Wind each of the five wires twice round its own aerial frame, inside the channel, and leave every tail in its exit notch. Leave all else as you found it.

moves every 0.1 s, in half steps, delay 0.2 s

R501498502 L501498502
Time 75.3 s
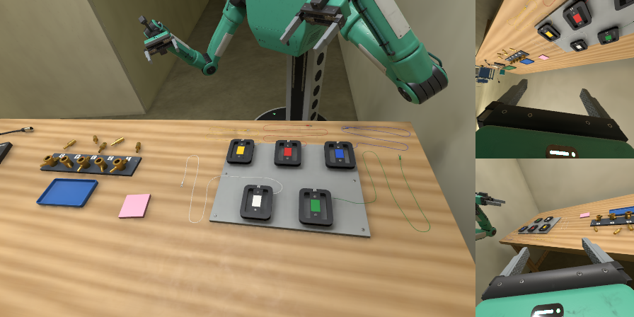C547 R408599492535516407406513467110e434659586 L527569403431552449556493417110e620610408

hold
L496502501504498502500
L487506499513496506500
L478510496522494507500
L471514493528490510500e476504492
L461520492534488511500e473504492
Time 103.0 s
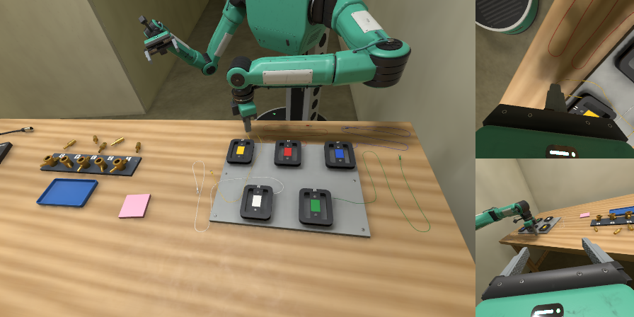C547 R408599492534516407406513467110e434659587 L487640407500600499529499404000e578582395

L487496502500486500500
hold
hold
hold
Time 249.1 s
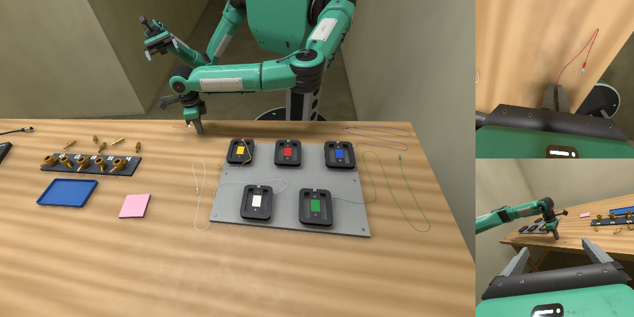C547 R408599492535516407406513467110e432660588 L441646419500600500494500600006e533588407

L475506509
L475506509
L478506507501498502500
L482506505
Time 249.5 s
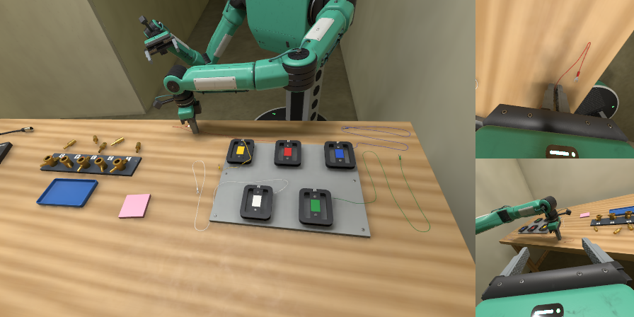C547 R408599492534516407406513467110e432660588 L437646420500600500494500600005e528588410

L488504503
L494502502
hold
L501500502498500501495
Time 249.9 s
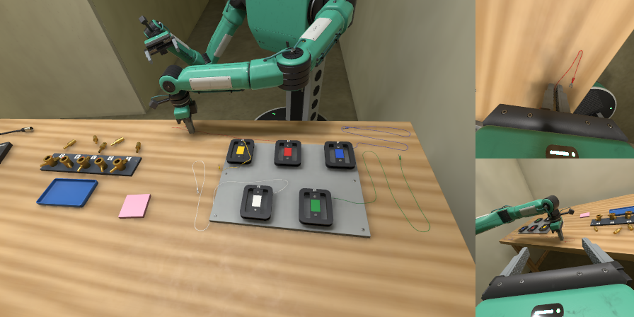C547 R408599492534516407406513467110e432660588 L433646421500600500493500600006e525588412

hold
R501498502 L500500500500500500500
hold
hold
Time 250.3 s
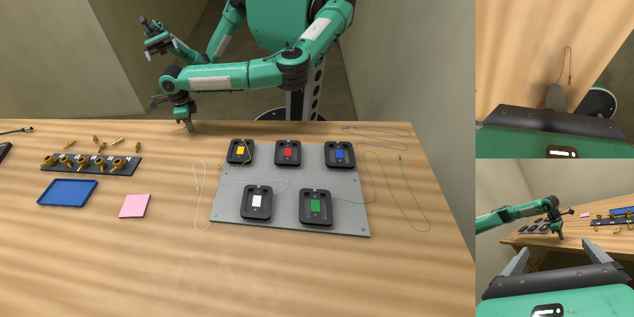C547 R408599492535516407406514467110e432660588 L433646421500600499493501600000e525588412

hold
hold
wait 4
R503498501 L502500499
L500498500
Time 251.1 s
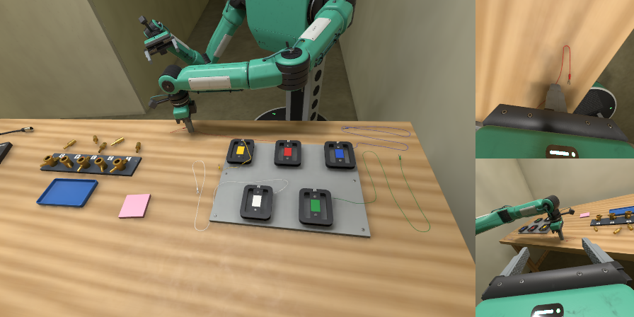C547 R408599492535516407406514467110e432660588 L433646421500600500493500600000e525588412

L497488502500498500500
L493478504
L495470503498498501500
L498470504
L498470504
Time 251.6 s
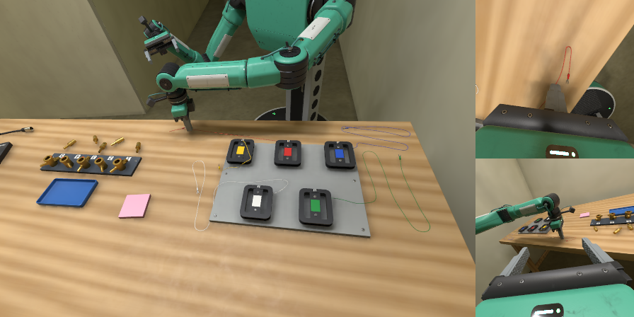C547 R408599492535516407406514467110e432660588 L432643422501600500492500600000e524587413

L497470502
R502498499 L497470502
L496474505
hold
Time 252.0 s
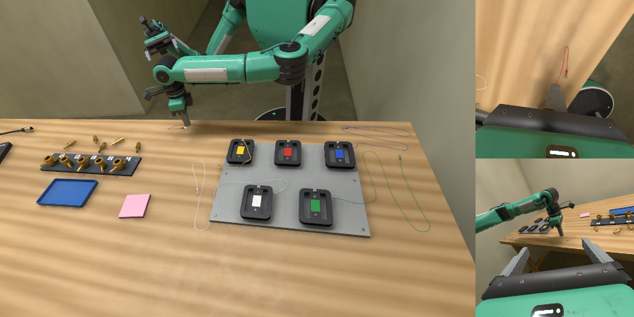C547 R408599492535516407406513467110e432660588 L431637422501600499491501600000e523584413

hold
hold
hold
hold
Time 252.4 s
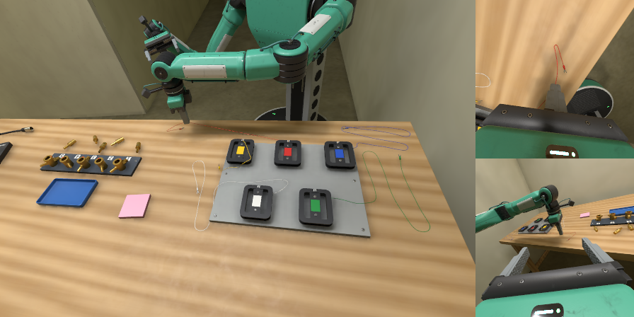C547 R408599492535516407406513467110e432659588 L431635422501600499491501600000e523582413

L483500485502492503500
L472506466502484503500
L472504466502484503500
R499500503 L476496475501488504500
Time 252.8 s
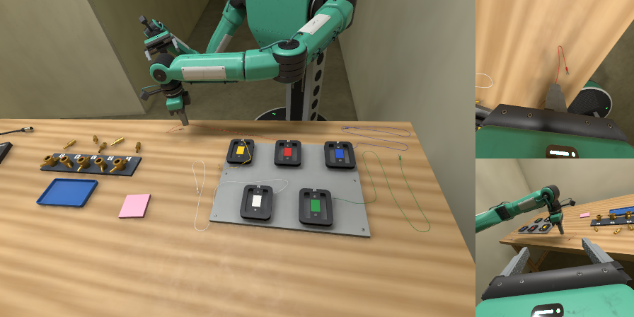C547 R408598492534516407406513467110e432659588 L430636418501600500487501599000e522583414

L481484482499490506500
L481476486501492504500
L482474488501492504500
L482476488501492504500
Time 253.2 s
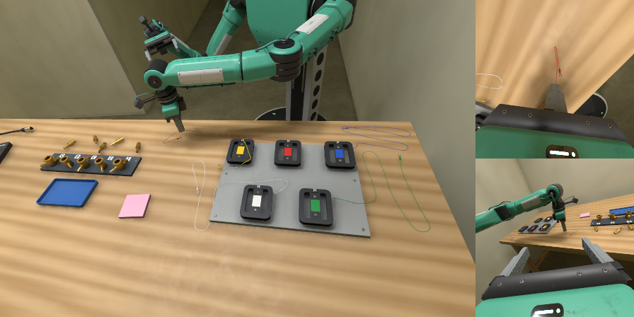C547 R408599492534516407406513467110e432660588 L428635411502600499477501597000e519582416

L483480489502494506500
L483486489502494506500
L477486462500482507500
L472486432500470507500
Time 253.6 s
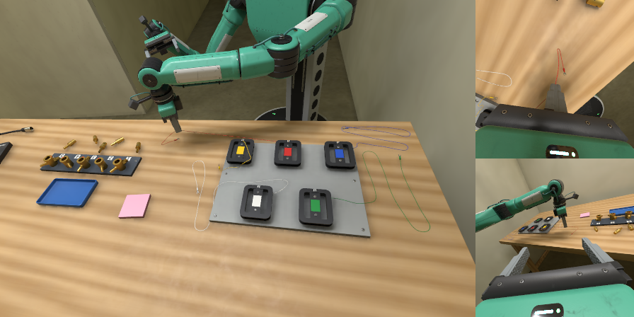C547 R408599492534516407406513467110e432659588 L427632407503600500472501596000e517580418

L475488423499464510500
L478492428494466513500
L482490423490472521500
L486490413486480529500
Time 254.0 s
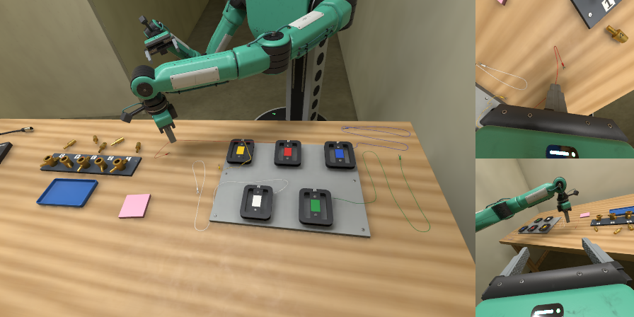C547 R408599492534516407406513467110e432659588 L425631391501600499451501587000e512579422

L493492406484484530500
L499494402483486528500
L505494400483488528500
L511494401482488527500
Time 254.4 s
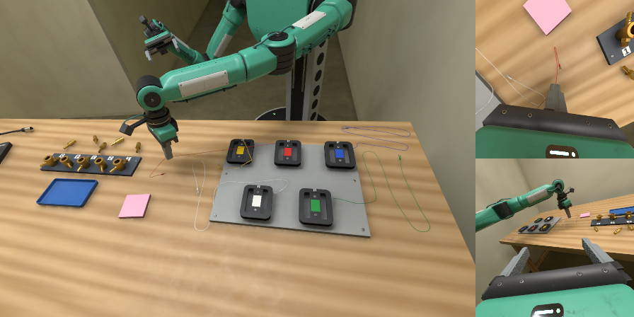C547 R408598492534516407406513467110e432659588 L426630371488599488438502578000e515579420

L518494401481488525500
L524496402482488524500
L530498405486486522500
L535502409487482521500
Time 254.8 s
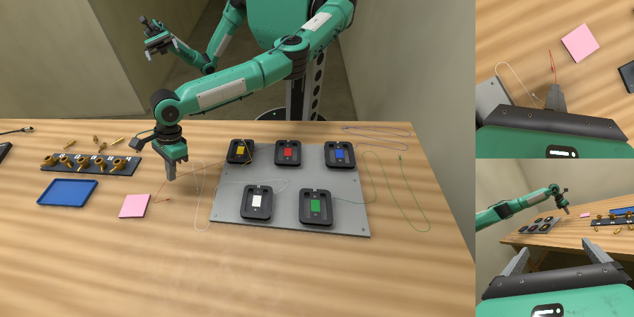C547 R408599492535516407406513467110e432659588 L433630349476594474430502572000e523580413

L541510410487478521500
L546518414490478521500
L551516418492478520500
L554510423492478517500
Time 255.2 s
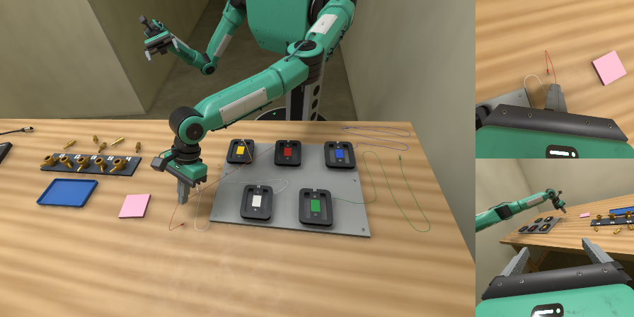C547 R408599492534516407406513467110e432659588 L444633331472589464420499561000e532583408

L548502435493480514500
L538498448495484511500
L522490464496490508500
L507486478
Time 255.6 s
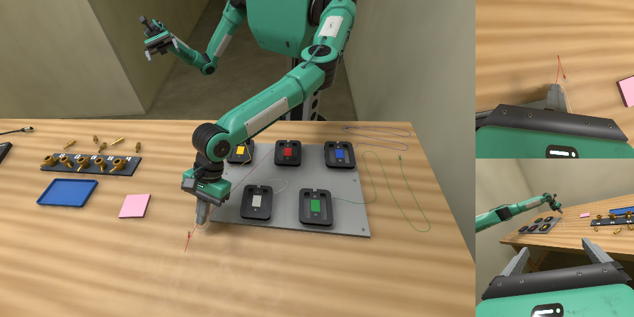C547 R408599492535516407406513467110e432659588 L457635317471586458412494547000e540585404

L502486482494496506500
L509490477496494508500
L535494462497488509500
L564498445497482509500
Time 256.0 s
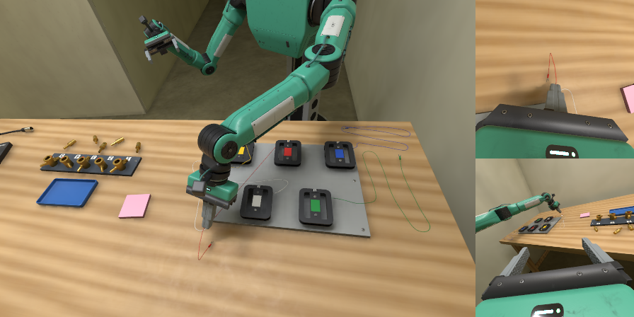C547 R408599492535516407406513467110e432659588 L461634315472586457410493543000e543584403

L580498439498478508500
L588494444503474508500
L589492450504474507500
L593494455506474506500
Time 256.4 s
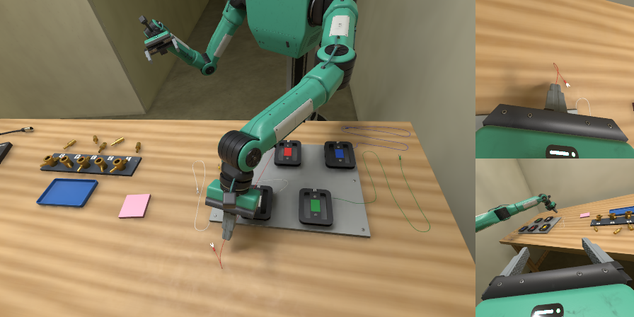C547 R408599492534516407406513467110e432659588 L475634306475586455405489530000e550585400

L597502462508474504500
L599510468508472504500
L599514475511472502500
L599510482514472503500
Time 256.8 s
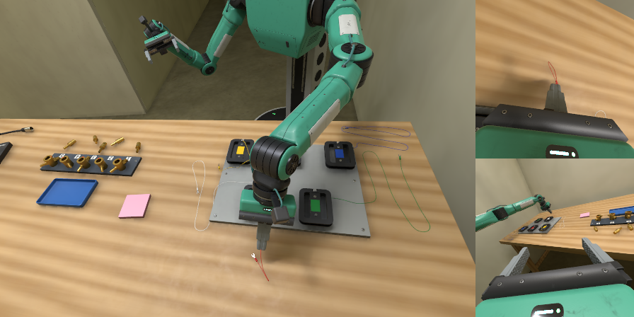C547 R408599492535516407406514467110e432659588 L496634299482589459402485510000e559584397

R501498502 L583504488511474502500
L565500493508480502500
L542492494504488499500
L524486493502492499500
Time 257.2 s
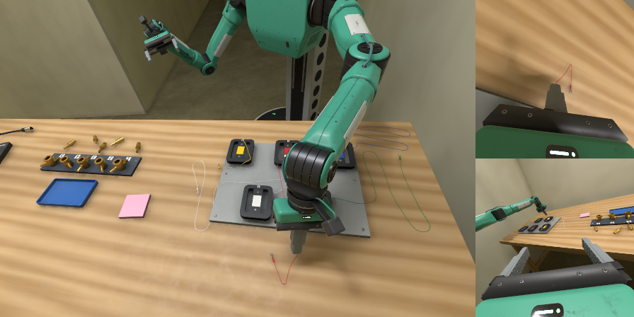C547 R408599492535516407406513467110e432659588 L513636298488593466402483490000e568584396

L517488493
L522494493500494500500
L547496498506486498500
L568494505512478499500
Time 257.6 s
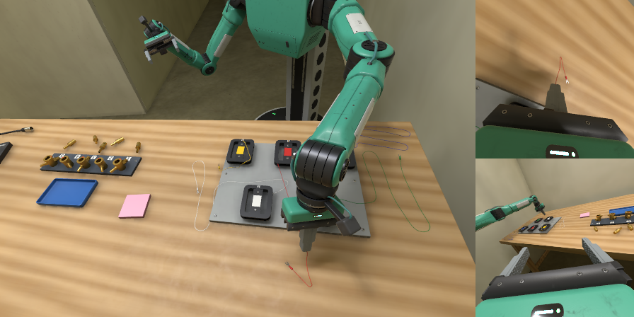C547 R408599492535516407406514467110e432659588 L518634298489595470402484485000e571583395

L577492511516476499500
L578492515518476498500
L574496518519476497500
L569498521518476495500
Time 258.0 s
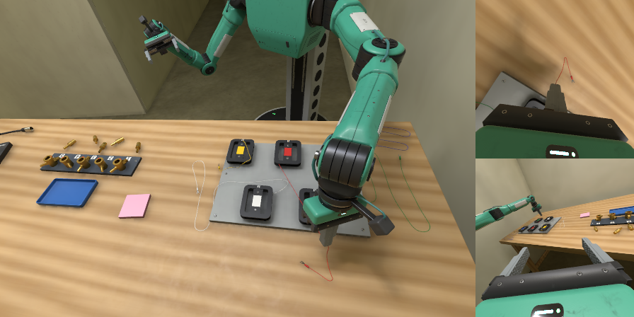C547 R408599492535516407406513467110e432659588 L530634301494598480406488469000e576582395

L559498520517480496500
L547498517512486497500
L530498509505492497500
hold
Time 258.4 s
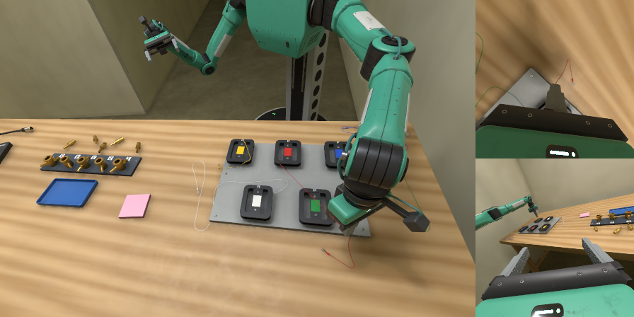C547 R408599492535516407406514467110e432659588 L542634306498600494411495454000e581581395

hold
hold
hold
hold
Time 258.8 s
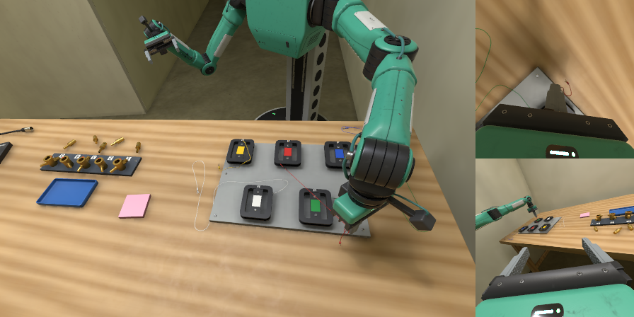C547 R408599492535516407406514467110e432659588 L544634307499600496412497452000e583581395

hold
hold
hold
hold
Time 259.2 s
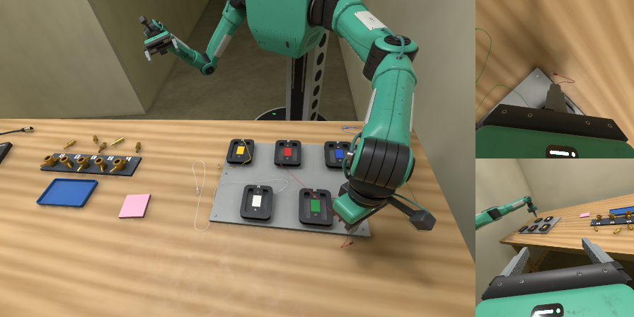C547 R408599492535516407406513467110e432659588 L544634307499600496412497452000e583581395

hold
L536500510504488499500
L563502525509478499500
L575502541506474498500
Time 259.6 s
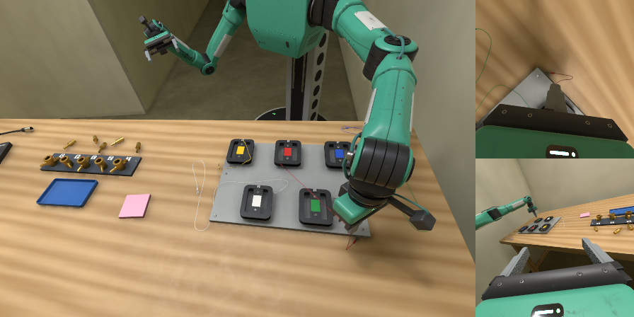C547 R408599492535516407406514467110e432659588 L544634308499600496413497451000e583581395

L578504549501472497500
L573512555499472498500
L568516558499472498500
L564512563499470498500
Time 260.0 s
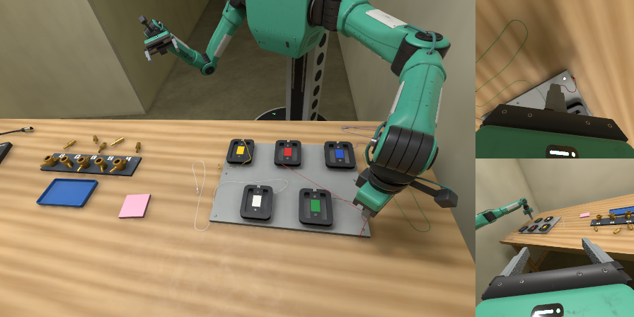C547 R408599492535516407406513467110e432659588 L558635318499600500424500435000e602582397

L560504568499470498500
L554498574500470500500e584490540
L549498573500470500500
L539498563499476498500
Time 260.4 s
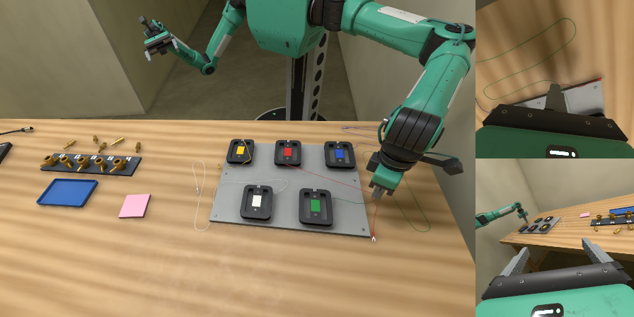C547 R408599492535516408406514467110e432659588 L569637332499600500439499421000e624584404

L529496550501482497500
L522484533501486497500
L517476522501490497500
L516480516
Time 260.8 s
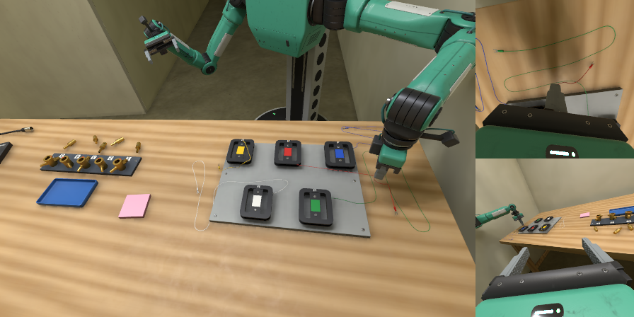C547 R408599492535516407406514467110e432659588 L574637345499600500453499412000e638582412

L514490517501494497500
L520494544501482497500
L524494575499470498500
L519494590499464498500
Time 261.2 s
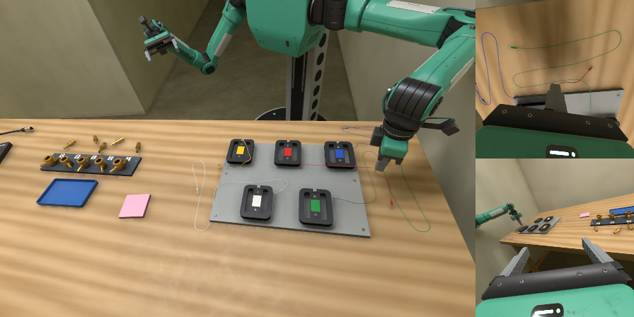C547 R408599492535516407406514467110e432659588 L575634349499600500458500409000e641581414

R502498503 L513496592501464497500
L505498590501464497500
L498500588502462499500
L490500586502462499500
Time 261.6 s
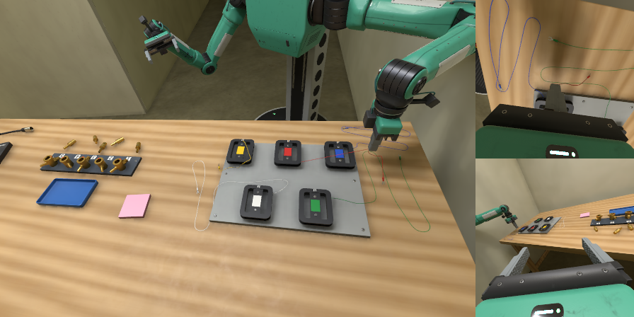C547 R408599492535516407406514467110e432659588 L577633368499600499483499401000e651580423

L501498502500500500500
hold
hold
L504498502
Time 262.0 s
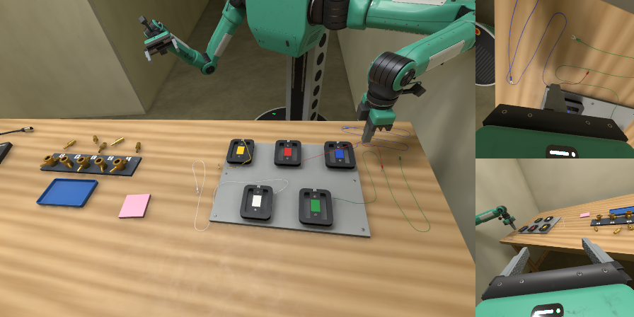C547 R408599492535516408406514467110e432659588 L575633375499600499493499400000e654579426

hold
R503498501
hold
L504498499502500492500
L504498499505500482500
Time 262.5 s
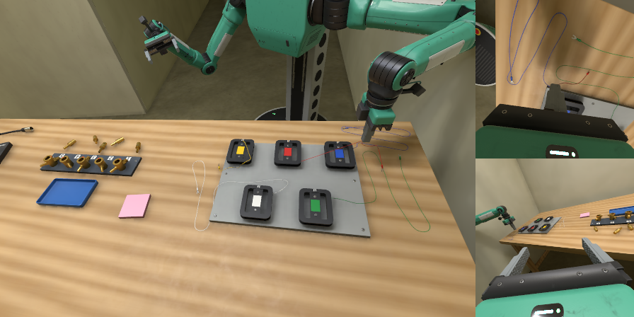C547 R408599492534516407406514467110e432659588 L575633375499600499493499400000e654579426

L504496502507500474500
L505494504507500471500
L504494502506500472500
L504494502504500471500
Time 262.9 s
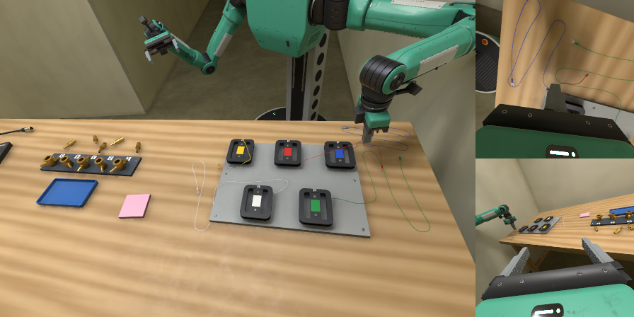C547 R408599492534516407406514467110e432659588 L576633375513599503493504400000e649580421

L501496523506490477500
L493500558505476489500
L483502579503468498500
L475502582503464501500
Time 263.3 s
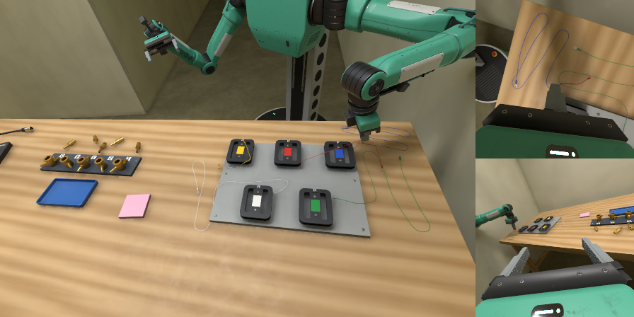C547 R408599492535516407406514467110e432659588 L575633378529595509500510400000e642581415

L470506578504464499500
L463512575504464499500
L457514572503464501500
R501498504 L453514567503464501500
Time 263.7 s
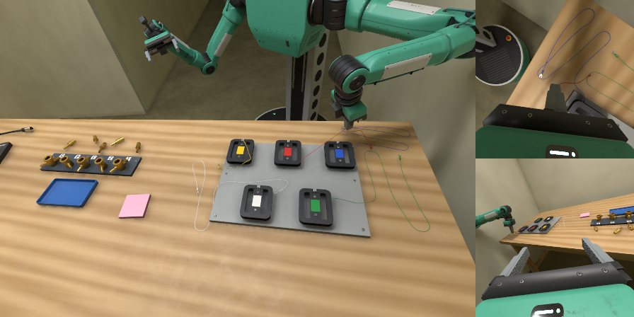C547 R408599492535516407406514467110e432659588 L567634394524595517525511404000e642582415

R501498504 L448510563501466504500
L445504558497466507500
L441500552496466508500
L438500548493466507500e467504479
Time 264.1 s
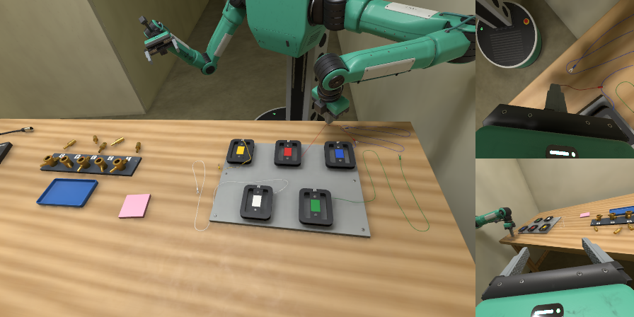C547 R408599492535516408406514467110e432659588 L555637406516596522549511414000e638583412

L437500542490468507500e463500477
L435500536490468507500
L438502529487468506500
L443504523486468504500
